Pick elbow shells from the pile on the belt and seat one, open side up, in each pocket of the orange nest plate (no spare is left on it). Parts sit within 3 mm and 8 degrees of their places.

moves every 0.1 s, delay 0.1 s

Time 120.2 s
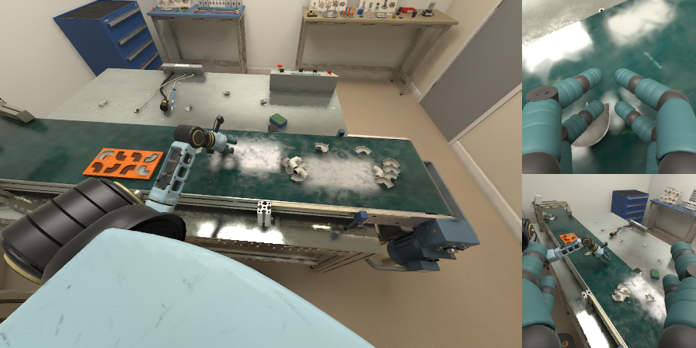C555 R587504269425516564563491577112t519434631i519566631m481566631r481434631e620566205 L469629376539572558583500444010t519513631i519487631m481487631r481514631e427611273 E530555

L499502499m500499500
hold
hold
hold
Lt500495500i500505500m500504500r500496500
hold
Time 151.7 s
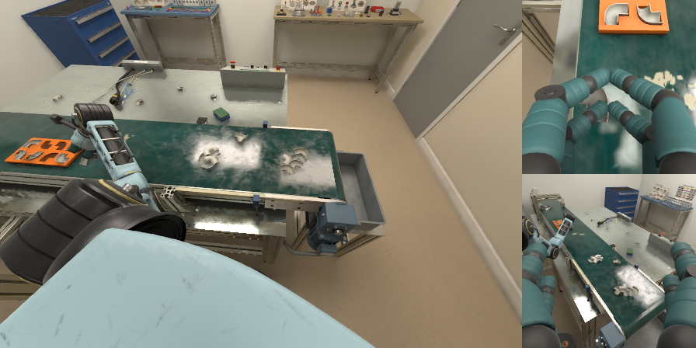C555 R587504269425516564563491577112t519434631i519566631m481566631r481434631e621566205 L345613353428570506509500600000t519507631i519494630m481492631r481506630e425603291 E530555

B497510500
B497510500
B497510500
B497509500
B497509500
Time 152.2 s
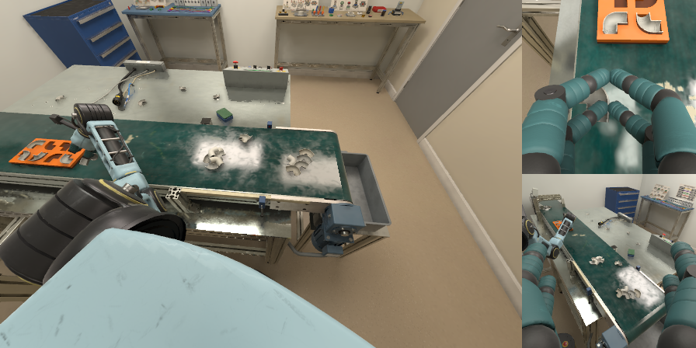C555 R587504269425516564563491577112t519434631i519566631m481566631r481434631e620566205 L345613353428570506509500600000t519507631i519494630m481492631r481506630e424603291 E530555

B497509500
B497508500
B498507500
B498506500
B498505500
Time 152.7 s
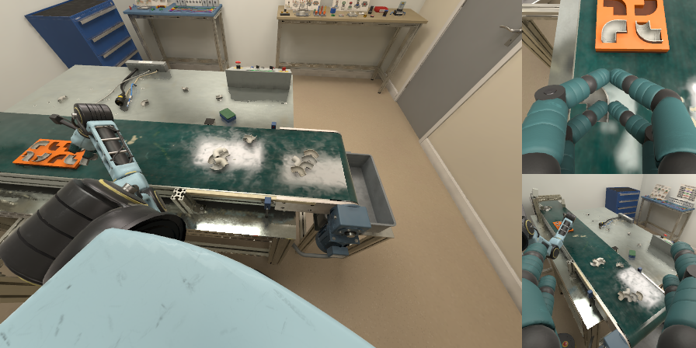C555 R587504269425516564563491577112t519434631i519566631m481566631r481434631e621566205 L345613353429570506509500600000t519507631i519494630m481492631r481506630e425603291 E530555

B499503500
B500502500
hold
B499501500
B499502500
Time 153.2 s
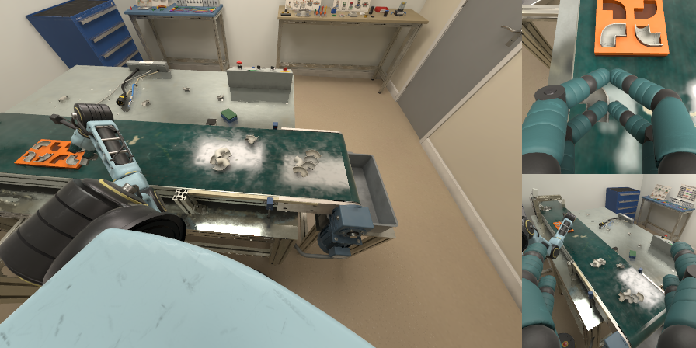C555 R587504269425516564563491577112t519434631i519566631m481566631r481434631e621566205 L345613353429570506509500600000t519507631i519494630m481492631r481506630e425603291 E530555

B499504500
B499505500
B498506500
B497507500
B497509500
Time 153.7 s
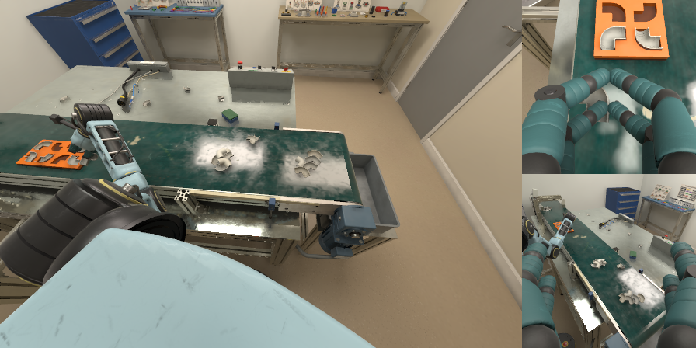C555 R587504269425516564563491577112t519434631i519566631m481566631r481434631e621566205 L345613353428570506509500600000t519507631i519494630m481492631r481506630e425603291 E530555

B497509500
B497510500
B497510501
B497510501
B497509500
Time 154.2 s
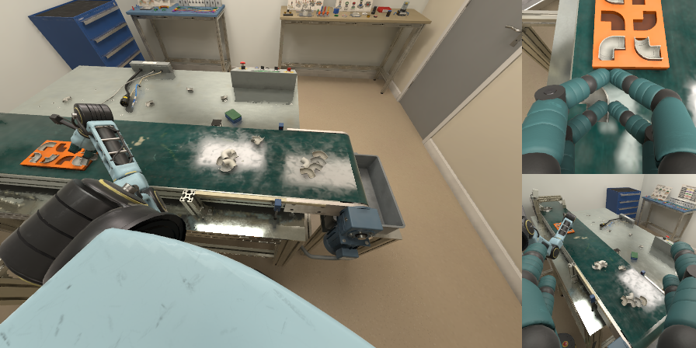C555 R587504269425516564563491577112t519434631i519566631m481566631r481434631e621566205 L345613353428570506509500600000t519507631i519494630m481492631r481506630e425603291 E530555

B497509499
B497509500
B497509500
B497508500
B498507500
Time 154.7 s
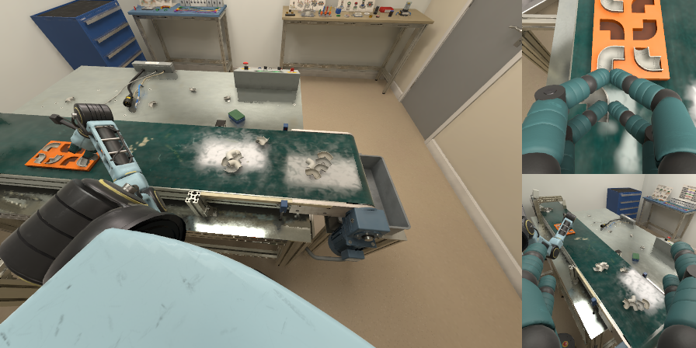C555 R587504269425516564563491577112t519434631i519566631m481566631r481434631e621566205 L345613353428570506509500600000t519507631i519494630m481492631r481506630e425603291 E530555

B499505500
B499504500
hold
hold
B500501500
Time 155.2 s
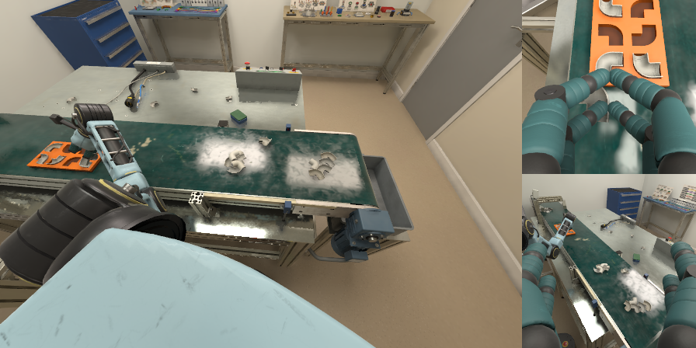C555 R587504269425516564563491577112t519434631i519566631m481566631r481434631e621566205 L345613353428570506509500600000t519507631i519494630m481492631r481506630e425603291 E530555

B499502500
B499503500
B499504500
B498506500
B497507500
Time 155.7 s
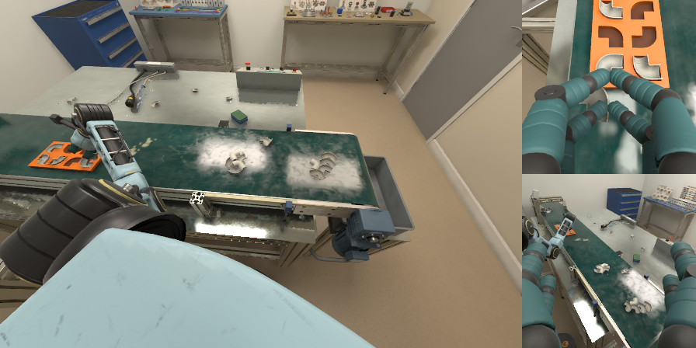C555 R587504269425516564563491577112t519434631i519566631m481566631r481434631e621566205 L345613353428570506509500600000t519507631i519494630m481492631r481506630e424603291 E530555

B497508500
B498508500
B497509500
B497509500
B497510500
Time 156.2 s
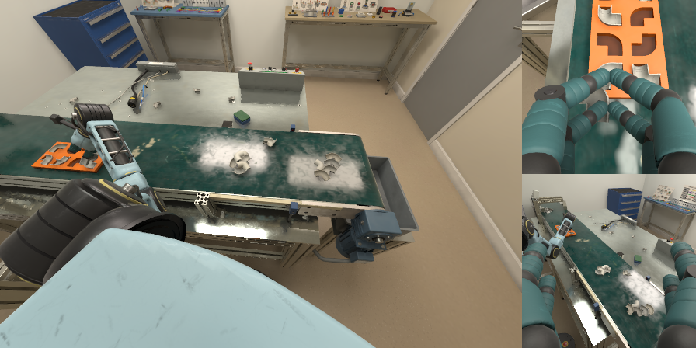C555 R587504269425516564563491577112t519434631i519566631m481566631r481434631e620566205 L345613353429570506509500600000t519507631i519494630m481492631r481506630e424603291 E530555

B497510500
B497510500
B497510501
B497509501
B497508500
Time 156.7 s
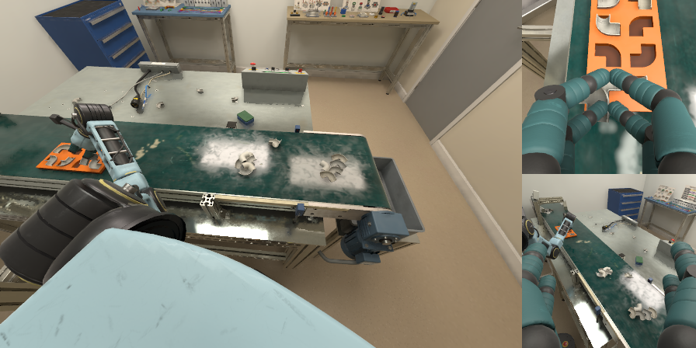C555 R587504269425516564563491577112t519434631i519566631m481566631r481434631e621566205 L345613353428570506509500600000t519507631i519494630m481492631r481506630e425603291 E530555

B497507499
B498507500
B498506500
B499504500
B499503500
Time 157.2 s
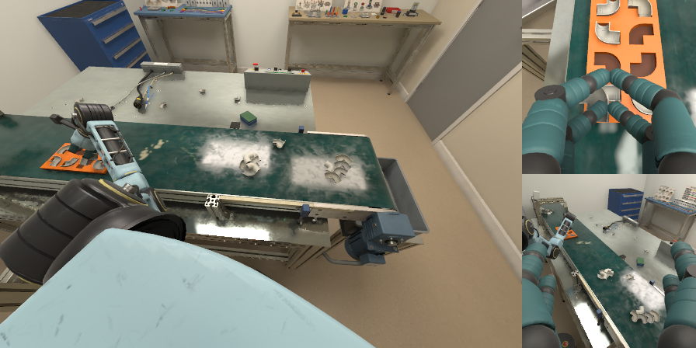C555 R587504269425516564563491577112t519434631i519566631m481566631r481434631e620566205 L345613353428570506509500600000t519507631i519494630m481492631r481506630e424603291 E530555

hold
hold
B500501500
B499503500
B499504500
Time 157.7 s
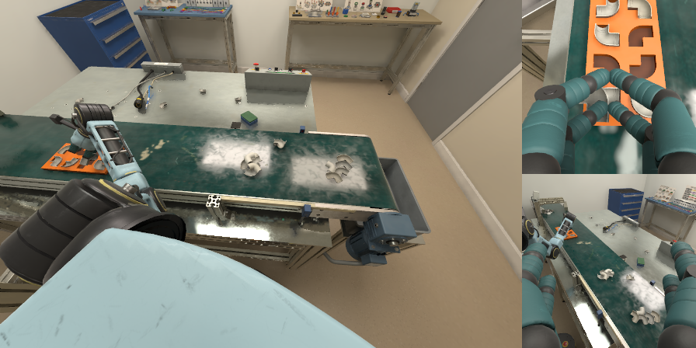C555 R587504269425516564563491577112t519434631i519566631m481566631r481434631e621566205 L345613353428570506509500600000t519507631i519494630m481492631r481506630e424603291 E530555

B498505500
B498507500
B497508500
B497508500
B497509500
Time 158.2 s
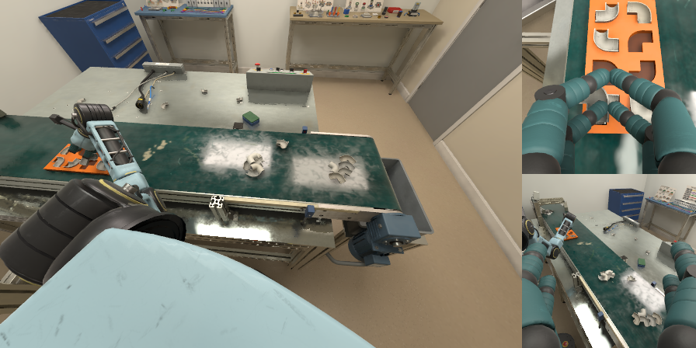C555 R587504269425516564563491577112t519434631i519566631m481566631r481434631e621566205 L345613353428570506509500600000t519507631i519494630m481492631r481506630e424603291 E530555

B497510500
B497510500
B497510500
B497510500
B497509500
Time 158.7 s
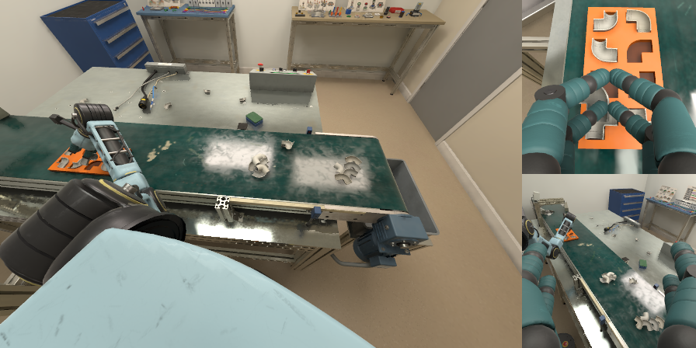C555 R587504269425516564563491577112t519434631i519566631m481566631r481434631e621566205 L345613353428570506509500600000t519507631i519494630m481492631r481506630e425603291 E530555

B497508500
B497508500
B498508500
B498506500
B498505500
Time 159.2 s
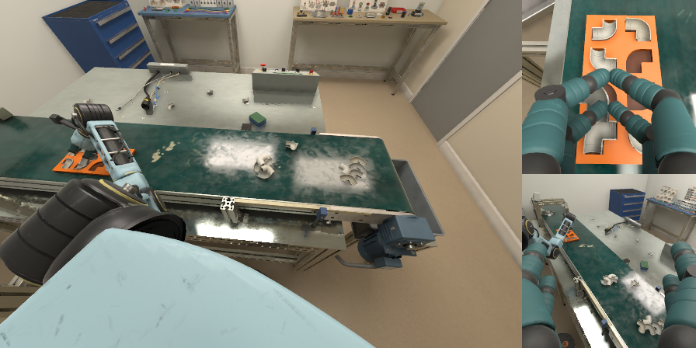C555 R587504269425516564563491577112t519434631i519566631m481566631r481434631e620566205 L345613353428570506509500600000t519507631i519494630m481492631r481506630e424603291 E530555

B499504500
hold
hold
B499502501
B498505501
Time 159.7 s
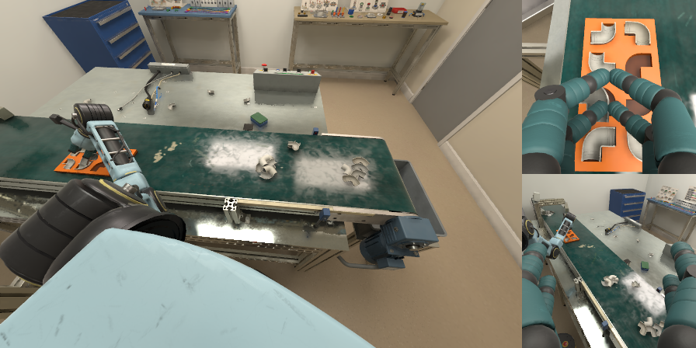C555 R587504269425516564563491577112t519434631i519566631m481566631r481434631e621566205 L345613353429570506509500600000t519507631i519494630m481492631r481506630e425603291 E530555

B498507500
B498507500
B498507500
B498505500
hold
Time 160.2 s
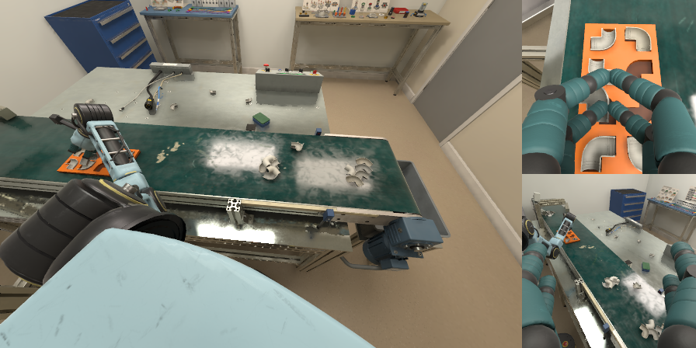C555 R587504269425516564563491577112t519434631i519566631m481566631r481434631e621566205 L345613353429570506509500600000t519507631i519494630m481492631r481506630e425603291 E530555

hold
hold
hold
hold
hold
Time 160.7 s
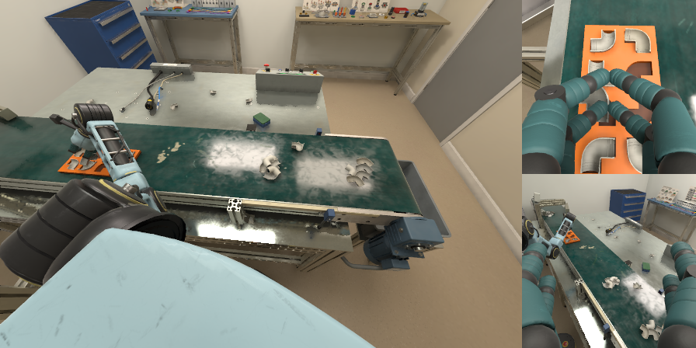C555 R587505269425516564563491577112t519434631i519566631m481566631r481434631e620566205 L345613353428570506509500600000t519507631i519494630m481492631r481506630e424603291 E530555

L500508500500498500500
L501516502500497500500
L502521503500496500500
L502521503500496500500
L502515502
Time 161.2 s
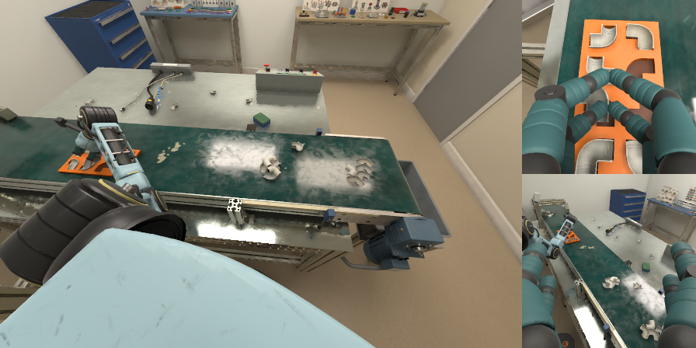C555 R587504269425516564563491577112t519434631i519566631m481566631r481434631e621566205 L345617354428570504506500600000t519507631i519494630m481492631r481506630e425603292 E530555

hold
hold
hold
hold
hold
L499503499500501494500
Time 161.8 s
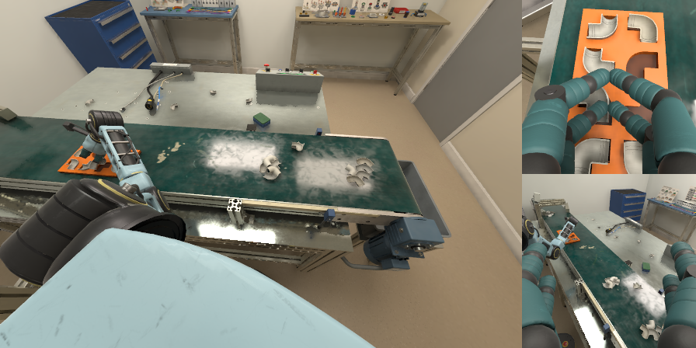C555 R587504269425516564563491577112t519434631i519566631m481566631r481434631e621566205 L345621354428570503504500600000t519507631i519494630m481492631r481506630e426604292 E530555

L499507499500503488500
L498511499499503487500
L499512499499503489500
L499510499
L500509499
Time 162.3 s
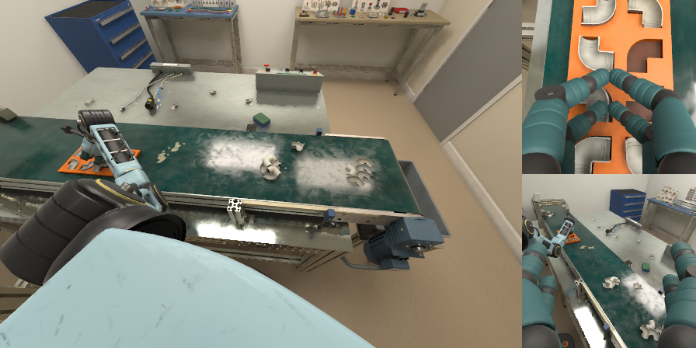C555 R587504269425516564563491577112t519434631i519566631m481566631r481434631e621566205 L345625354438578504507501600000t519507631i519494630m481492631r481506630e425602294 E530555

hold
hold
hold
hold
hold
L500497498t500502499i500499499m500499499r500500499
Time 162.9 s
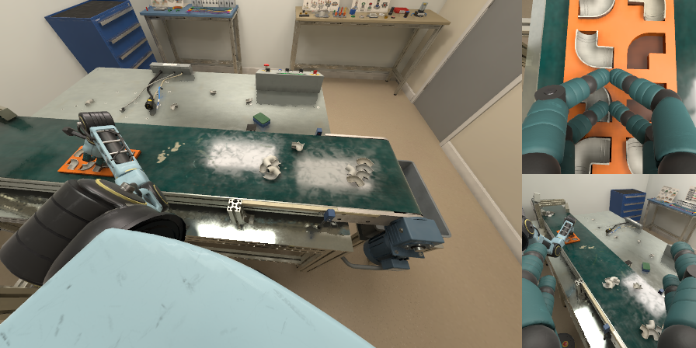C555 R587504269425516564563491577112t519434631i519566631m481566631r481434631e621566205 L345627354440580504508501600000t519507631i519494630m481493631r481507630e425602294 E530555

L500488498500501500500t500509500i500491500m500492500r500508500
L503477499500503500500t500513501i500486501m500487501r500513501
L516467500500509501500t500512501i500487501m500488501e502504495
L533463500500515501500e509511488
L554470500500521501500r500504500e518519480
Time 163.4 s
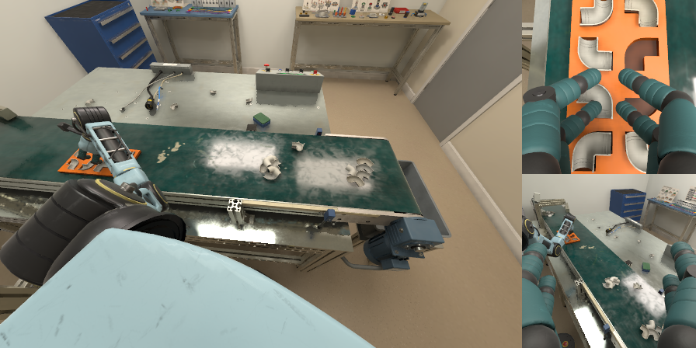C555 R587504269425516564563491577112t519434631i519566631m481566631r481434631e621566205 L346623354440580505510501600015t519516631i519485631m481485631r481515631e425602294 E530555

L569480501501524501500e526523475
L578490502501526501500e531524471
L581496503500527501500e531521470
L582499506500527501500e529517472
L582500509500527501500e526513474
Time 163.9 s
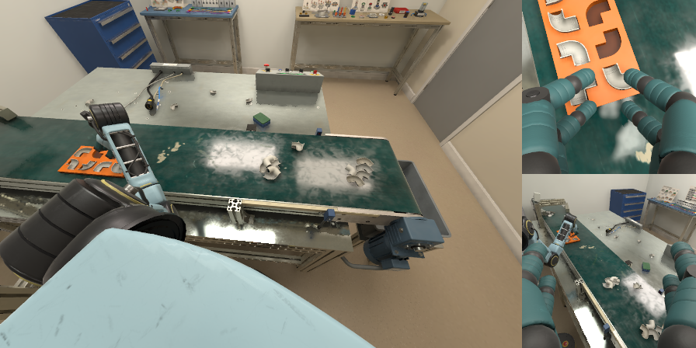C555 R587504269425516564563491577112t519434631i519566631m481566631r481434631e620566205 L374613356443577527544500590026t519521631i519479631m481479631r481521631e435611284 E530555

L581501513501527500500e523510479
L580501517501527500500e520507484
L580501520501527500500e517505489
L580500521501527500500e515503493
L581500519502527499500e514502495
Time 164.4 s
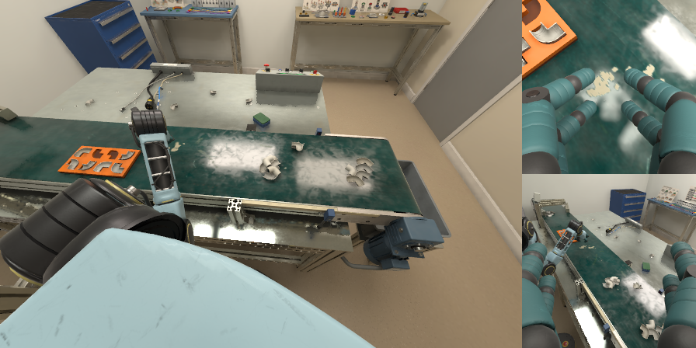C555 R587504269425516564563491577112t519434631i519566631m481566631r481434631e620566205 L408612362456576548574501567026t519521631i519479631m481479631r481521631e444615275 E530555

L581500517502528499500
L581500513502528499500
L582500509502528500500
L582500503502528500500e511501495
L583500498502527499500e509501495
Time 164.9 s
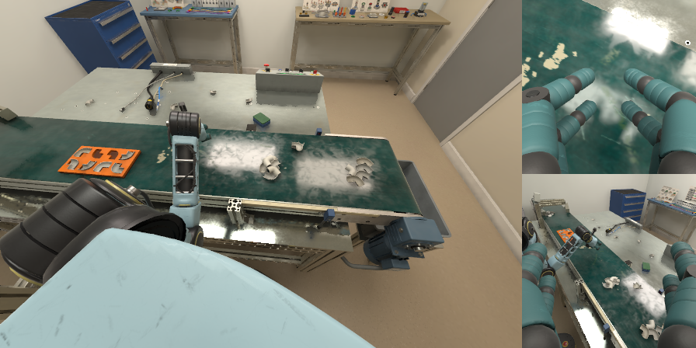C555 R586504269425516564563491577112t519434631i519566631m481566631r481434631e620566205 L442612369477575562594501534026t519521631i519479631m481479631r481521631e450616273 E530555

L582500493502528499500e508501494
L582500488502528499500e509500494
L581500484502528499500e509500494
L580500481501528498500e510500496
L580500480501528498500e510500498
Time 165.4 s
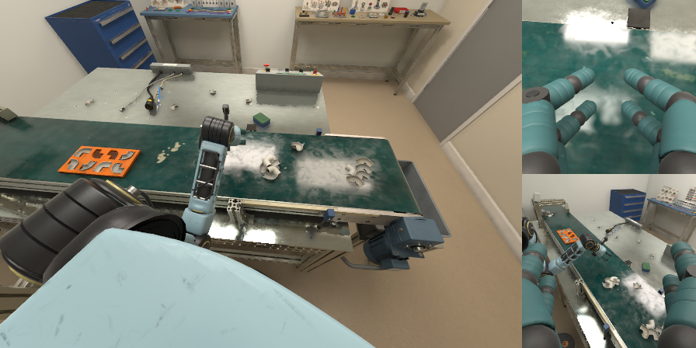C555 R586504269425516564563491577112t519434631i519566631m481566631r481434631e620566205 L478613367502573568600501495026t519521631i519479631m481479631r481521631e454616270 E530555

L580500480502528498500e512499502
L580500483502528498500e514498507
L581500486502528498500e517496513
L581500490501528498500
L581500494501528498500
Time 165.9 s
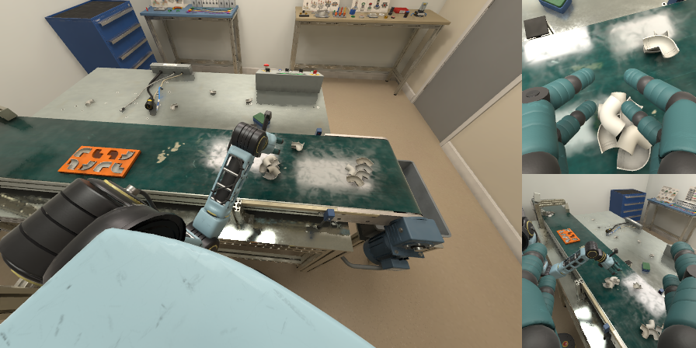C555 R586504269425516564563491577112t519434631i519566631m481566631r481434631e620566205 L508612360527571565592501461026t519521631i519479631m481479631r481521631e459615272 E530555

L581500496501527498500
L581499498501527498500
L581500498501528497500
L579499499501528497500
L572499499501525497500
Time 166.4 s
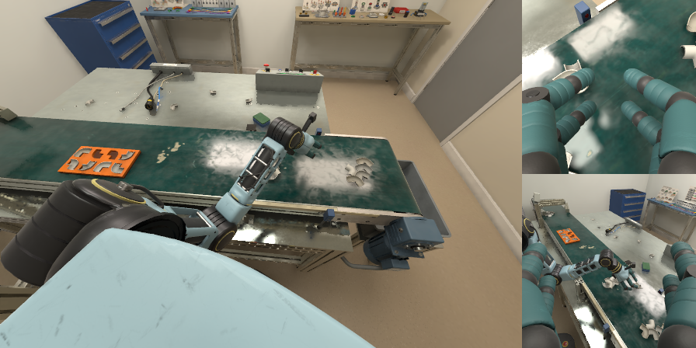C555 R586505269425516564563491577112t519434631i519566631m481566631r481434631e620566205 L547613358552570548568500426026t519521631i519479631m481479631r481521631e471610282 E530555

L563499499501522497500
L548499499501517498500
L534499498501512498500
L519499499501507498500
hold
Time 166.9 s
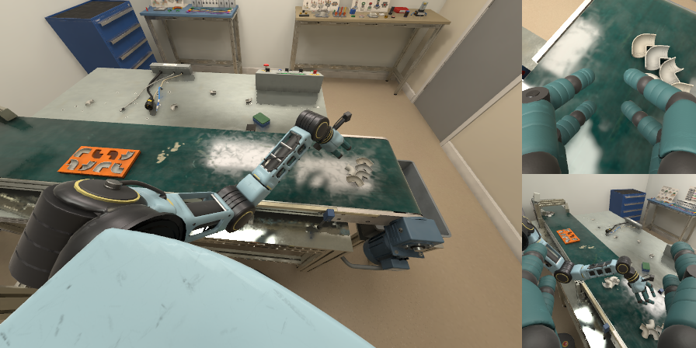C555 R586505269425516564563491577112t519434631i519566631m481566631r481434631e620566205 L571613357565569532544500410026t519521631i519479631m481479631r481521631e482601291 E530555

hold
hold
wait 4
L498498500
hold
hold
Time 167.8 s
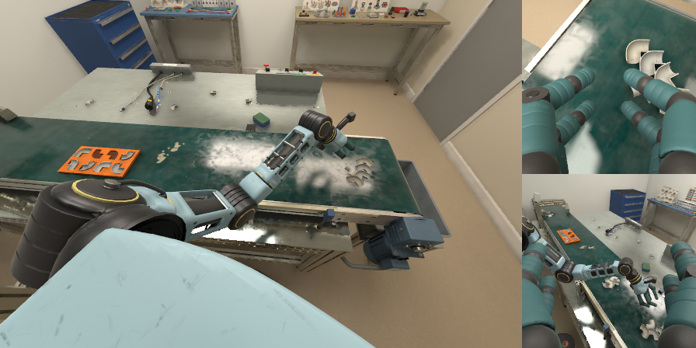C555 R586505269424516564563491577112t519434631i519566631m481566631r481434631e620566205 L575613357567568530541500409026t519521631i519479631m481479631r481521631e483600292 E530555

hold
B500499500
B503492500
B509479500
B514465501
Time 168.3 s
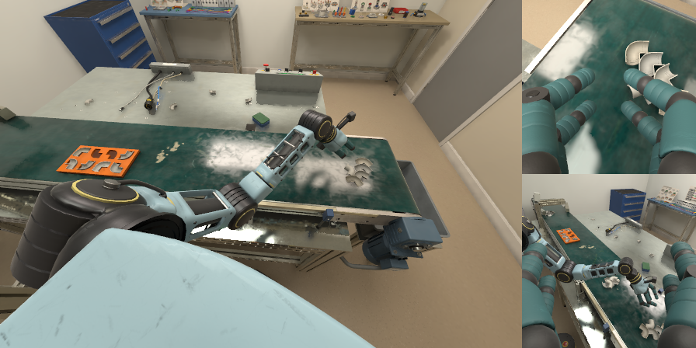C555 R586504269425516564563491577112t519434631i519566631m481566631r481434631e621566205 L575613357568567530541500409026t519521631i519479631m481479631r481521631e484600292 E530555

L505501498500500501500 B517458501
B517457501
L500499498 B514464501
B509476501
hold
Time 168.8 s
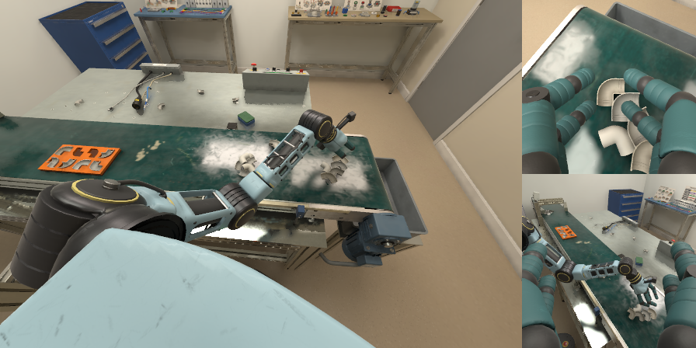C555 R586505269424515564563491577112t519434631i519566631m481566631r481434631e616566205 L574613357567568530541500409026t519521631i519479631m481479631r481521631e479600293 E530555

hold
hold
hold
hold
hold
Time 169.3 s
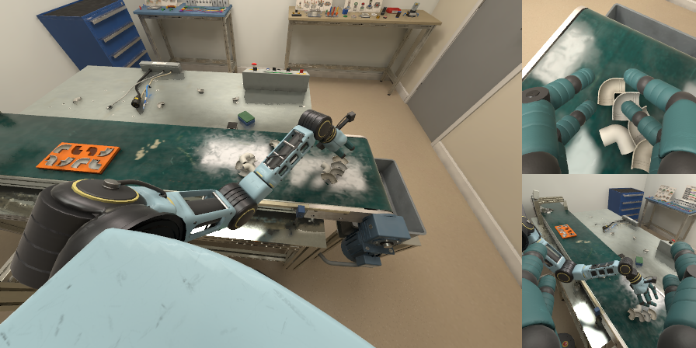C555 R586504269425516564563491577112t519434631i519566631m481566631r481434631e621566205 L575613357568567530541500409026t519521631i519479631m481479631r481521631e485600292 E530555

hold
hold
hold
hold
hold
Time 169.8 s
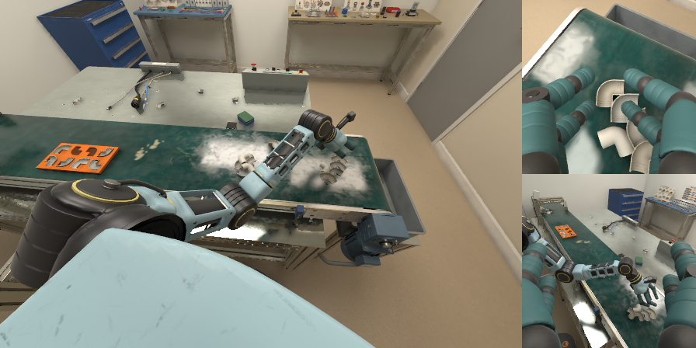C555 R586504269425516564563491577112t519434631i519566631m481566631r481434631e620566205 L575613357567568530541500409026t519521631i519479631m481479631r481521631e484600292 E530555

L500506499t500497500i500502500m500503500r500498500
L499514499t500495500i500505500m500506500r500495500
L499523498500501500500t500495500
L500529498t500495500i500505500m500506500r500495500
L500531498500501500500t500495500i500505500r500495500
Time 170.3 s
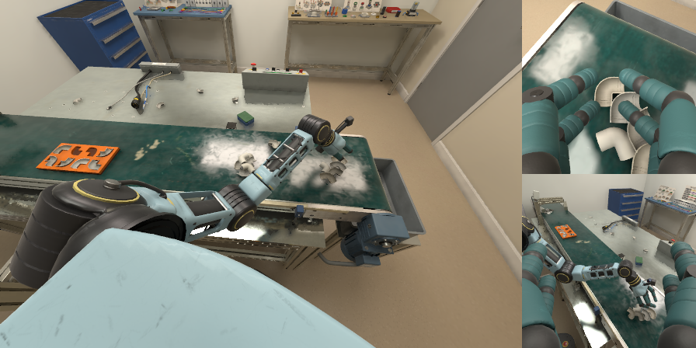C555 R586505269424516564563491577112t519434631i519566631m481566631r481434631e620566205 L575617357567568530540500408019t519517631i519482631m481483631r481518631e483601292 E530555

L501529498t500497499i500504499m500505499r500496499
L500523498t500494498i500509497m500510497r500491497
L499517498t500498499i500502499m500503499r500498499
L498511499t500496499i500506498m500506498r500494498
L498508500t500502501i500497501m500496501r500502501
